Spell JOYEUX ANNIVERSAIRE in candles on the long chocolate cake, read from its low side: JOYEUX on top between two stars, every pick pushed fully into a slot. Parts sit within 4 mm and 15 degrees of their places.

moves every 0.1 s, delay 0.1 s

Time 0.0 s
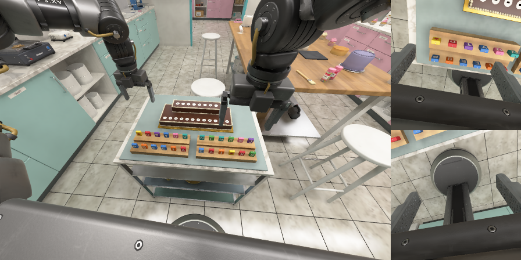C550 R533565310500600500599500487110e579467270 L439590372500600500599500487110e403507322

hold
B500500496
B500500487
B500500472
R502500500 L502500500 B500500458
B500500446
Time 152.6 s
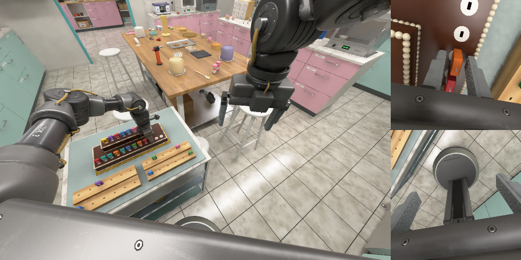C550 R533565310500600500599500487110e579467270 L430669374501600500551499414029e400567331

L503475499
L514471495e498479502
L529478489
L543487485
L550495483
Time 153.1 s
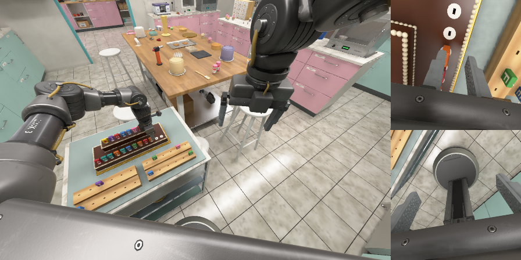C550 R533566310500600500599500487110e580467270 L437660371501600500551500414029e400562332

L554500482
L554502482
L554502482500501500500
L554502481e539505510
L555502481e539503508
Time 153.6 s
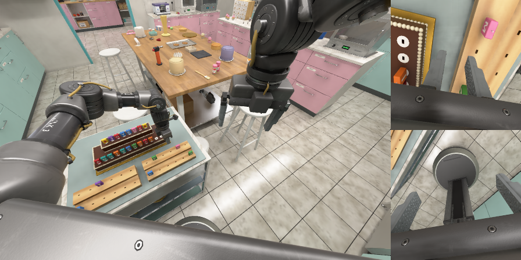C550 R533566310500600500599500487110e579467270 L461660363500600500551500414029e412564336

L554502482
L553503482
L551505482
L545507484
L535508488
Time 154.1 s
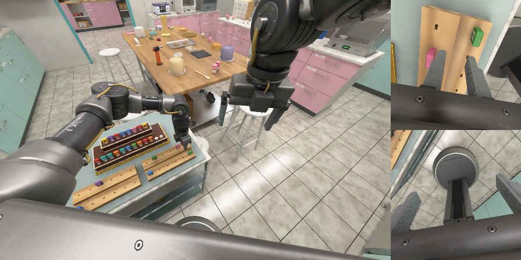C550 R533565310500600500599500487110e579467270 L486661355500600500550500414029e431566339

L519506493
L507503498
hold
L499500500
hold
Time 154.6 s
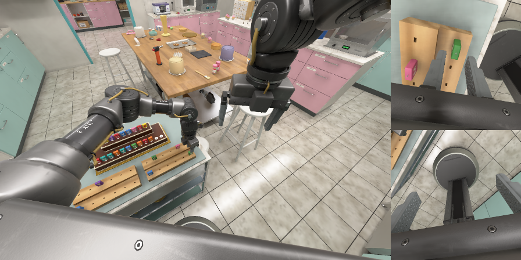C550 R533565310500600500599500487110e579467270 L494663352500600500550500414029e440569338

L500507499
L500520499
L499529498
L499530499
L499521500e505511497
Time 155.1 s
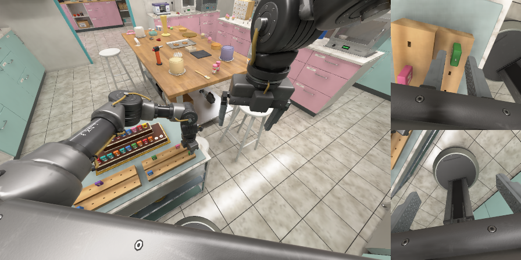C550 R533565310500600500599500487110e579467270 L493671352500600500550500414029e441573337

L500511500
hold
hold
hold
L500500500500500501471
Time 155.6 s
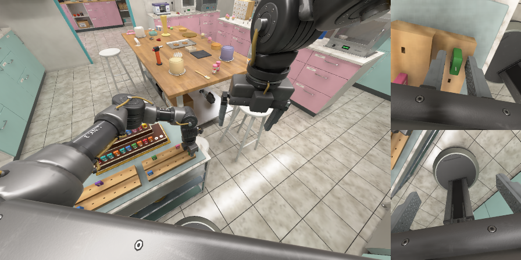C550 R533565310500600500599500487110e579467270 L493675352500600500550500414029e442576337

hold
L500500500
hold
L500498500
L500490500
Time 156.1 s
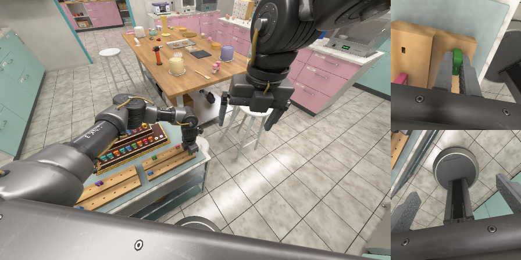C550 R533565310500600500599500487110e579467270 L493675352500600500550500414011e443576337

L500481500
L500472500
L498467501
L488465506
L474466512
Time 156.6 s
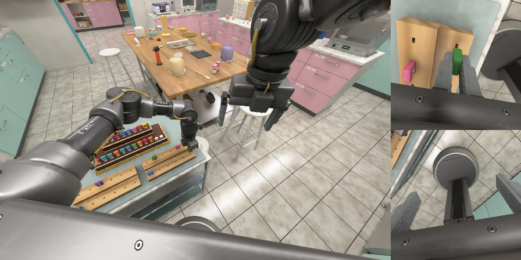C550 R533565310500600500599500487110e579467270 L493664352500600500550500414011e440571338

L458475519e462478502
L448483524e458481500
L443490526e457486497
L442493527e457490494
L442494527e461490493
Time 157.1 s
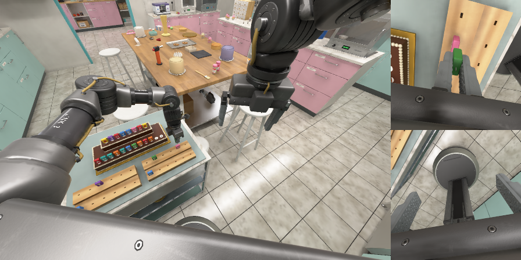C550 R533565310500600500599500487110e580467270 L472654362500600500550500414011e424561339

L442495527
L442495527
L444497526
L451501523
L462506517
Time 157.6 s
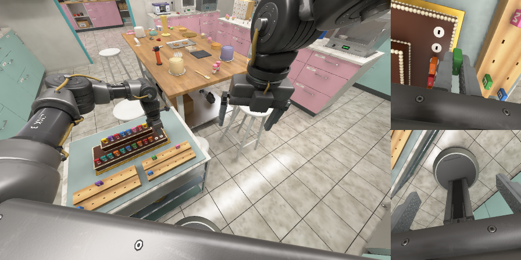C550 R533565310500600500599500487110e580467270 L444652375500600500550500414011e407558335

L479506509
L491503504
hold
hold
hold
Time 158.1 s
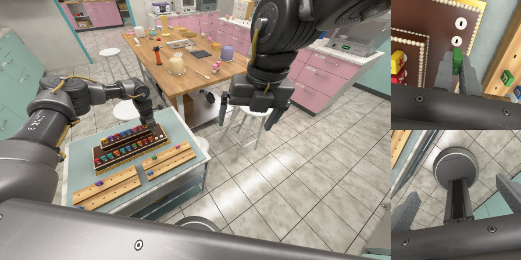C550 R533565310500600500599500487110e579467270 L436654378500600500550500414011e404559334

hold
L501511499
L501521499500499499500
L501525499
L500520500
L500517500
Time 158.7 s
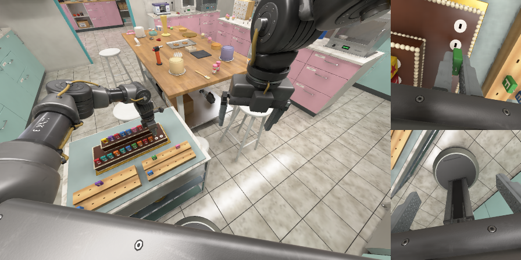C550 R533565310500600500599500487110e579467270 L437660378500600500551500414011e405563334

L499516499
L500516500e505507500
L501516500
L501512500
hold
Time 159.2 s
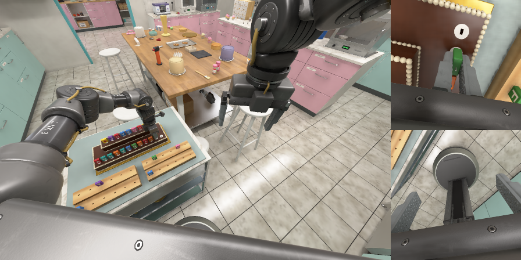C550 R533565310500600500599500487110e579467270 L437668378501600500551500414011e408567334

hold
hold
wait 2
L499500500500500500518
hold
hold
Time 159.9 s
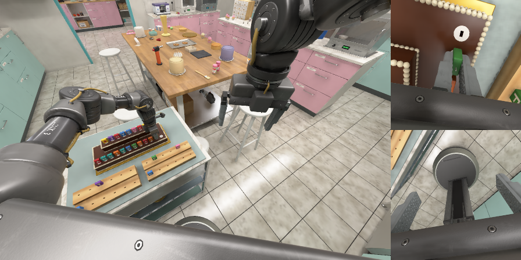C550 R533565310500600500599500487110e579467270 L437669378500600500551500414013e408568334

L500500500
L500499500
L501489500
L501476499
L501466491
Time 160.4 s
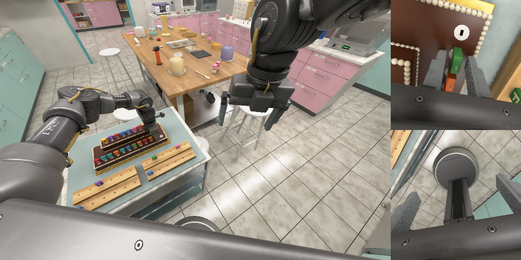C550 R533565310500600500599500487110e579467270 L437667378500600500551500414029e408567334

L501465478
L501474462
L502485449e468489487
L502498440
L503503439
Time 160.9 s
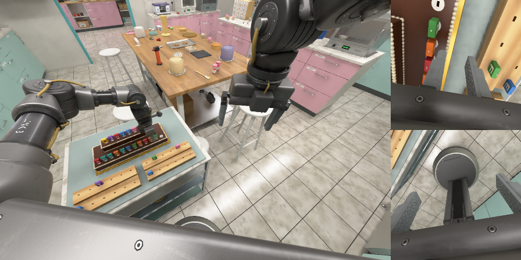C550 R533565310500600500599500487110e579467270 L438655363500600501551500414029e396559330

L503506439
L503507439
L503508439e488509491
L503510439e494509494
L503513448e498512496
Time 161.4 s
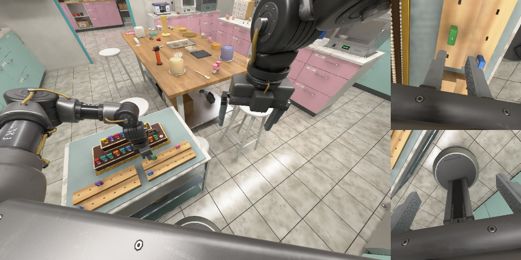C550 R533565310500600500599500487110e579467270 L439658334500600501551500414029e386562324

L502516460e500517496
L501513477
hold
hold
hold
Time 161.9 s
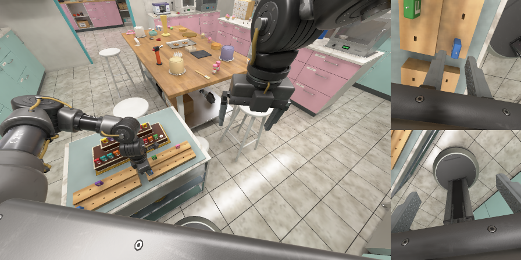C550 R533565310500600500599500487110e579467270 L439663320500600500551500414029e385567323

hold
L500513500500501501500
L500526499
L500532499
L500526500
L500516500
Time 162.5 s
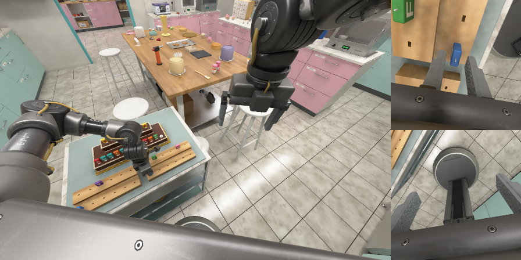C550 R533565310500600500599500487110e579467270 L439671320499600500550500414029e386573322

L500507499
hold
hold
hold
L500500500500500500471
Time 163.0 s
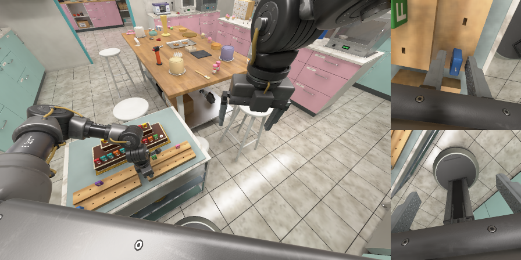C550 R533565310500600500599500487110e579467270 L439675320500600500550500414029e386575322

hold
hold
hold
hold
hold
L500495500
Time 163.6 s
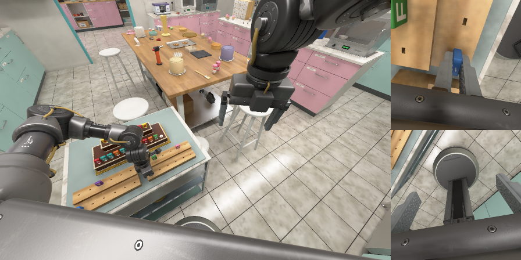C550 R533565310500600500599500487110e579467270 L439675320500600500550500414011e386575322

L500486500
L500476500
L500468500
L501466507
L502465521e501471507
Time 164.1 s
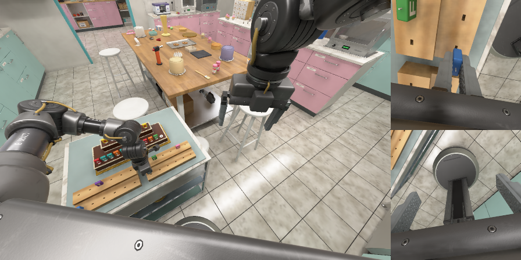C550 R533565310500600500599500487110e579467270 L439666320500600500550500414011e385571322

L504470538e505471509
L505478552
L505487560
L505492564
L505494564
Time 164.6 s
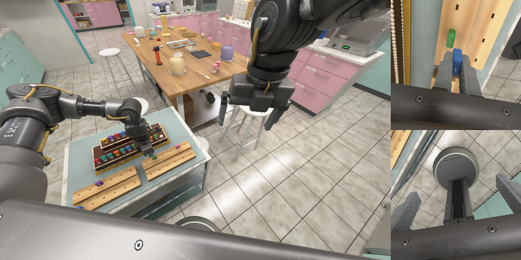C550 R533565310500600500599500487110e579467270 L441654341500600499550500414011e388560326

L505494564e528492515
L505495564e533493516
L505496564e537496516
L505500559501500500500e539500514
L504504549
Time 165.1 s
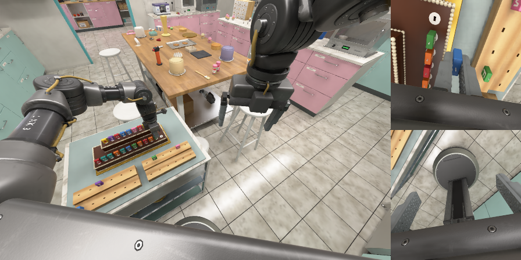C550 R533565310500600500599500487110e579466270 L444652371500600499550499414011e402557333

L502505533
L501505516
hold
hold
hold
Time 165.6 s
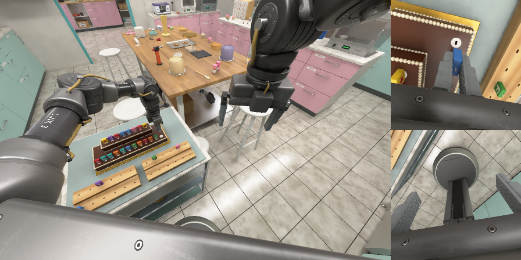C550 R533565310500600500599500487110e579467270 L444654383500600500550500414011e414559337

hold
hold
L500501500
hold
hold
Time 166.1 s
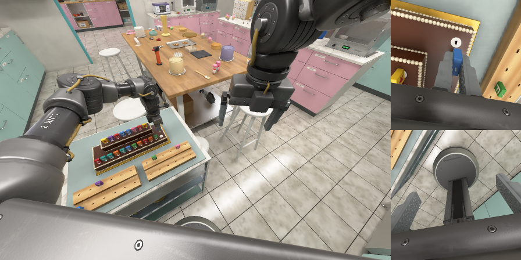C550 R533565310500600500599500487110e579467270 L444654383500600500550500414011e413559337

hold
hold
L500511499
L500521498
L499525498
L500520500
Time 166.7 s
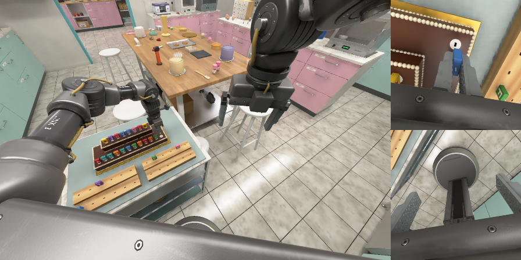C550 R533565310500600500599500487110e579467270 L444659382500600500550500414011e414562337

L500516501
L500515500
L500516500
L500517500
L500513499
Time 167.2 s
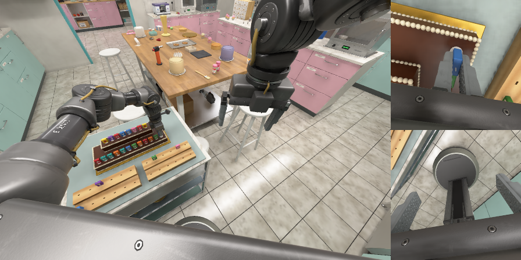C550 R533565310500600500599500487110e579467270 L444667382500600500550500414011e417567337

hold
L501501500501500499500
hold
L500501500
hold
